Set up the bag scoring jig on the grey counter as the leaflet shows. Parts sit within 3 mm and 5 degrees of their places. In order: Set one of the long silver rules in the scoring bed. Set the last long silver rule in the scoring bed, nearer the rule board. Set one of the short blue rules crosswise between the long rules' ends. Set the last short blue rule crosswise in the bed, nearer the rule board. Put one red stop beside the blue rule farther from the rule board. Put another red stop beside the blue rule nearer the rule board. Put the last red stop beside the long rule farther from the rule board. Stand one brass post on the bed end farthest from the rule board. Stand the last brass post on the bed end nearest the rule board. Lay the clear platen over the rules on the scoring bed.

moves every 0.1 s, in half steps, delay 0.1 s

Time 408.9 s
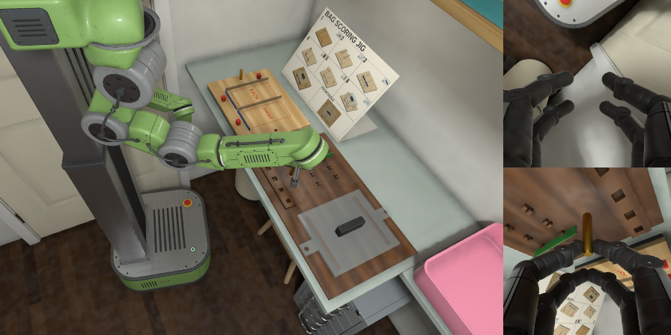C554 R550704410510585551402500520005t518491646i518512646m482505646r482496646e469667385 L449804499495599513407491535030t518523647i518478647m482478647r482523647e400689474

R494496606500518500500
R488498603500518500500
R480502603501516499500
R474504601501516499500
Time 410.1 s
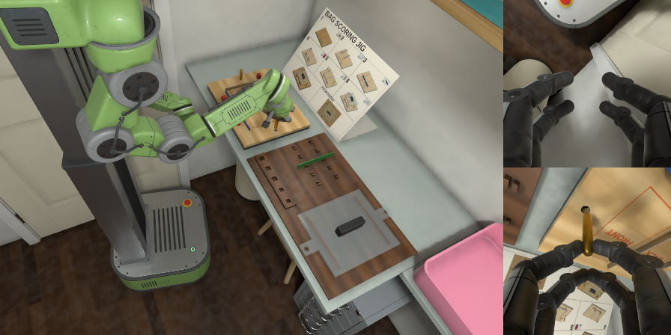C554 R541710460522586546410500544005t518491646i518512646m482505646r482496646e462673394 L449804499495599513407491535030t518523647i518478647m482478647r482523647e400689474

hold
hold
hold
R500500500
R503502500499500501500
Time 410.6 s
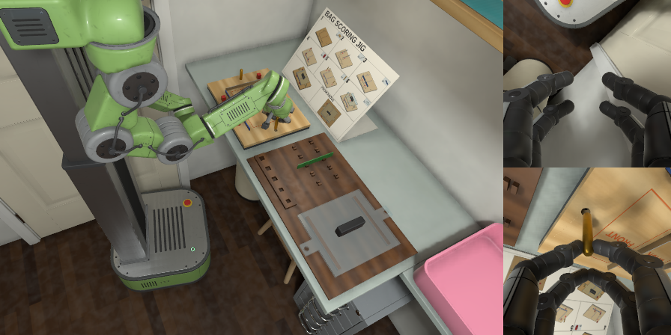C554 R541710459523585547410500544005t518491646i518512646m482505646r482496646e461673393 L449804499495599513407491535030t518523647i518478647m482478647r482523647e399689474

R503504500
R501506499
R499510499
R499508499
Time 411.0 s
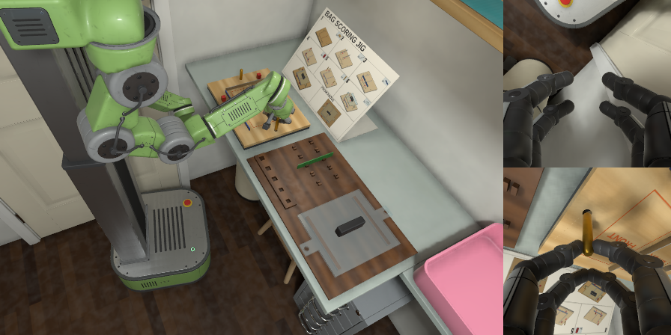C554 R542711459522586546410500544005t518491646i518512646m482505646r482496646e462673394 L449804499495599513407491535030t518523647i518478647m482478647r482523647e399689474

R499508499
R499508499
R499508499
R499508499
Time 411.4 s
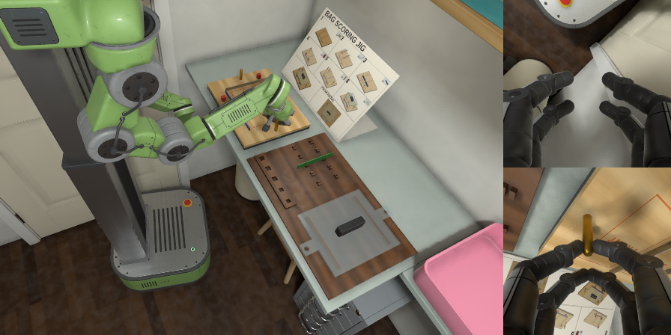C554 R542713459522586546410500544005t518491646i518512646m482505646r482496646e462674394 L449804499495599513407491535030t518523647i518478647m482478647r482523647e400689474

hold
hold
hold
R499500501t500511495i500483493m500484492r500517492
Rt501500500i500499500m500499500r500501500
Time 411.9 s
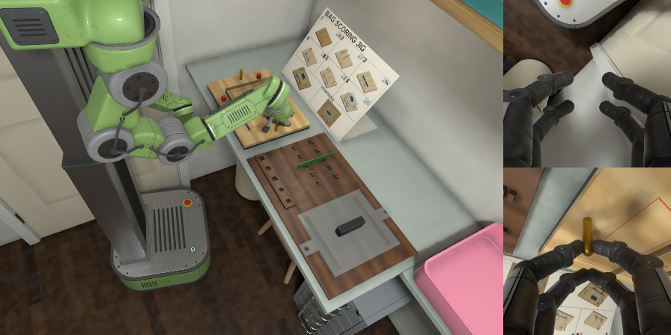C554 R542714459522586546410500544005t518491646i518512646m482505646r482496646e462674393 L449804499495599513407491535030t518523647i518478647m482478647r482523647e400689474

R499500499t500499500i500501500m500501500r500499500
Rt500499500i500501500m500501500r500499500
R499498499t500499499i500501499m500501499r500499499
R499494499t500498499i500502499m500502499r500498499
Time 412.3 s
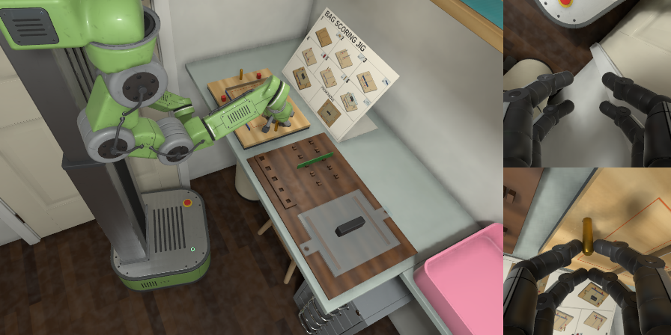C554 R542715459522586546410500544010t518488647i518514646m482508646r482493647e462674393 L449804499495599513407491535030t518523647i518478647m482478647r482523647e400689474

R499484499t500493500i500507500m500509500r500489500
R499472499m500509501
R503462494t500496501i500504501m500508501
R507456484t500498500m500505500r500495500
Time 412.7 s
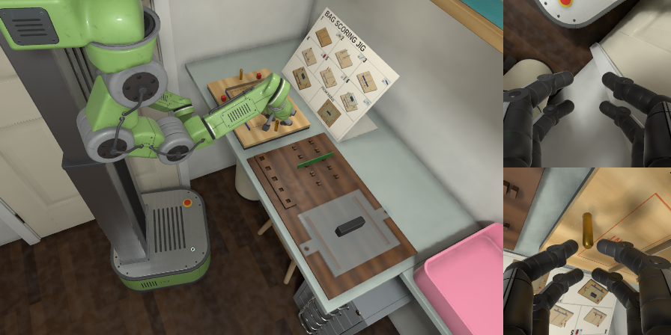C554 R542711459522586546410500544021t518482646i518520646m482514646r482486646e462673394 L449804499495599513407491535030t518523647i518478647m482478647r482523647e400689474

R521458459500504500500t500493500i500506500m500509500r500491500
R533468432499508501500t500492500i500507500m500509500r500491500
R542478412499512501500i500505500
R547486403499516501500
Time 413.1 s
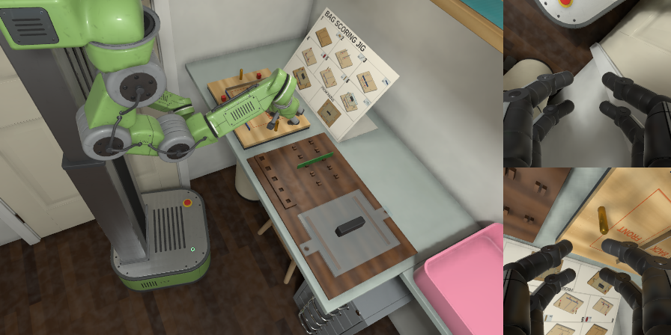C554 R546703451524586545412500547033t518476646i518525646m482523647r482477646e463671393 L449804499495599513407491535030t518523647i518478647m482478647r482523647e400689474

R548494399497520503500
R548496399496524501500r500499500
R548498399496524501500
R548500399496524501500
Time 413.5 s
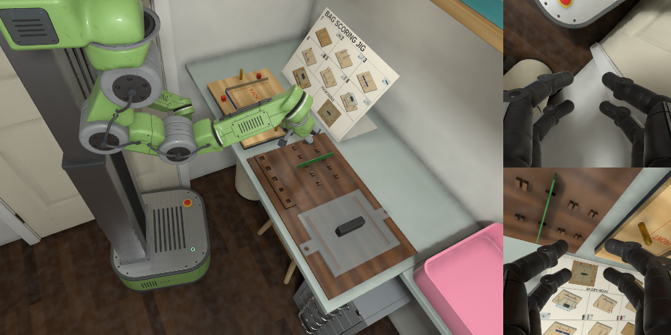C554 R556701430528587541419499559037t518473647i518527646m482527647r482473647e467669390 L449804499495599513407491535030t518523647i518478647m482478647r482523647e400689474

R550500401496524501500
R550498401496524501500
R548498399496524501500
R548498399496524501500
